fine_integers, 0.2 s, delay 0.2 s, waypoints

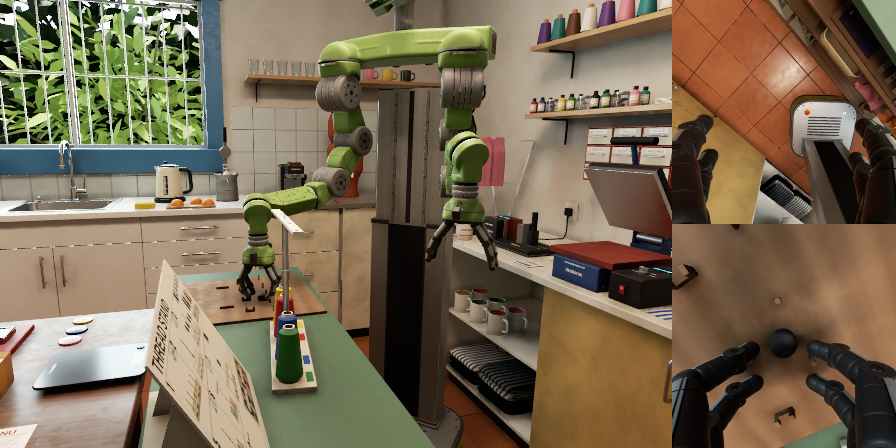R 402 -284 36, -1 1 -100, -31 95 1, 43, tips 18 -30 147, 18 29 146, -18 29 146, -18 -29 147. L 358 288 207, 0 0 -100, 0 -100 0, 126, tips 18 74 147, 18 -74 147, -18 -74 147, -18 74 147. Base. Camera 1414 523 484, -86 -47 -18, -48 88 1
40241,-28393,3577,4897,-30978,-153,4304,1823,-2972,14655,1842,2932,14642,-1842,2934,14628,-1842,-2893,14665,35809,28760,20735,-31404,9,10,12610,1843,7400,14657,1842,-7409,14653,-1842,-7409,14653,-1842,7408,14653,0,0,0

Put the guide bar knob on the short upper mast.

40175,-28407,2577,4895,-31019,-136,4392,1822,-2969,14660,1842,2998,14654,-1842,2967,14635,-1842,-2926,14672,35789,28768,20729,-31404,9,-1,12610,1843,7402,14656,1842,-7410,14652,-1842,-7410,14652,-1842,7410,14652,-27,-83,0
